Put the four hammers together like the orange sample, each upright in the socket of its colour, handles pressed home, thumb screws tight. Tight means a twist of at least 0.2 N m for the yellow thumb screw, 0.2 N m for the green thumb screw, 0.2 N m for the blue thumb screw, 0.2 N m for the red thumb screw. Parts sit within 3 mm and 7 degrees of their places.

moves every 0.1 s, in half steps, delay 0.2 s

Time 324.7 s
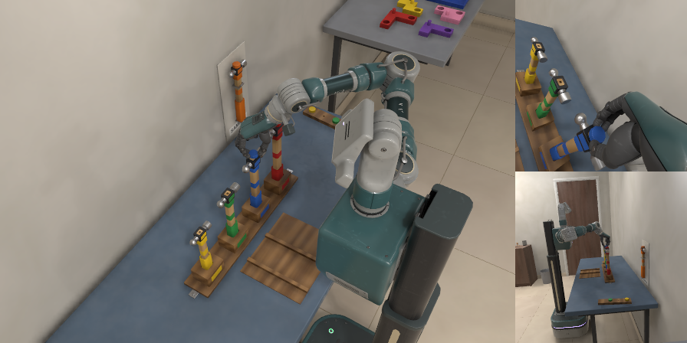C548 R484747496496600500400496497020t515529623i523564625m507565625r490543556l478542551e587705527

R503494495
hold
hold
hold
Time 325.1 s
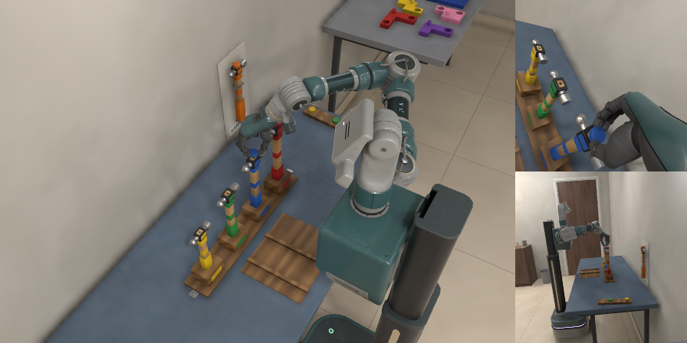C548 R485746495496600500400496497020t515529623i523564625m507565625r490543556l478542551e587705527

R499500498
R497502503
R495504504
R498504501
R499504498t501509498
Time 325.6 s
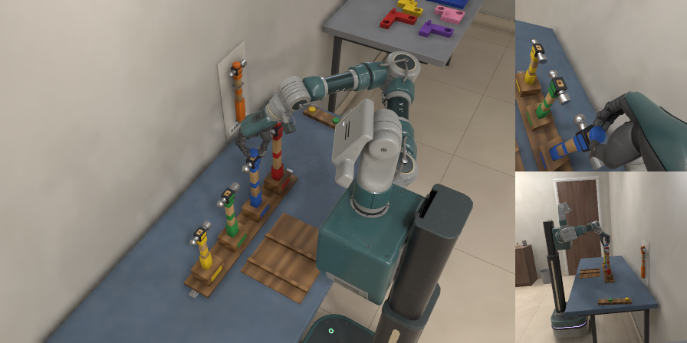C548 R484746496496600500400496497020t515529623i523564625m507565625r490543556l478542551e587705527

R501504496
R501504496
R499506498
R499506498
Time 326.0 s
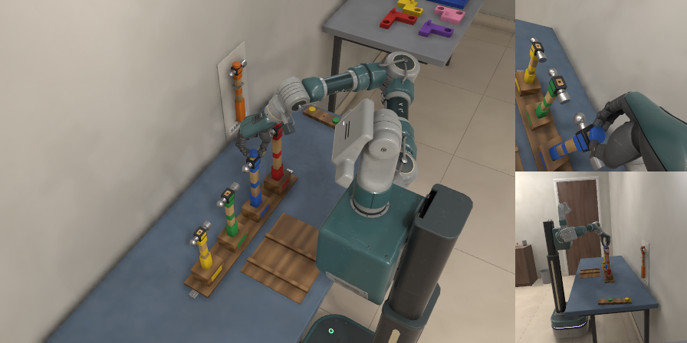C548 R484747496496600500400496497020t515529624i523564625m507565625r490543556l478542551e587706527

R501506498
R501508498
R499500498
hold
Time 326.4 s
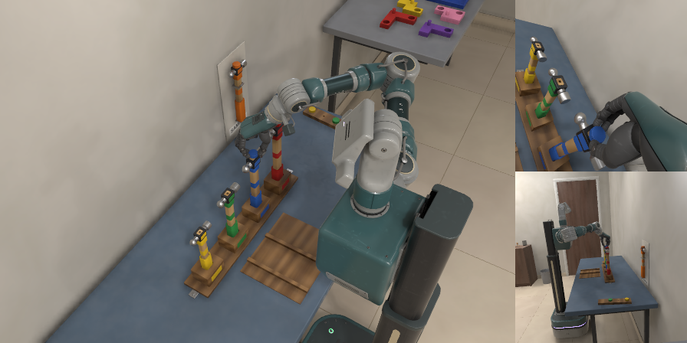C548 R484748496496600500400496497020t515529624i523564625m507565625r490543556l478542551e587706527

hold
hold
hold
hold
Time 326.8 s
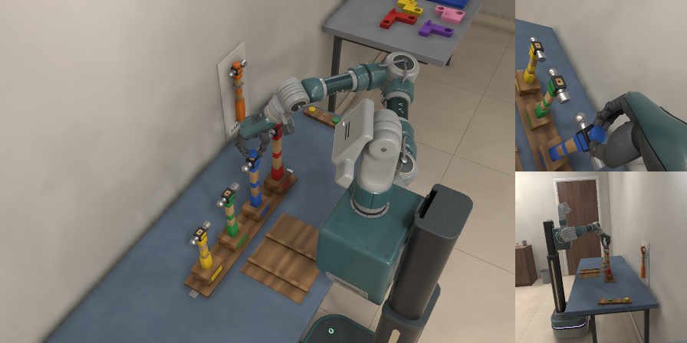C548 R484747496496600500400496497020t515529624i523564625m507565625r490543556l478542551e586706527

R503496495
R503492495
R503490495
R503490495
R501492496
hold
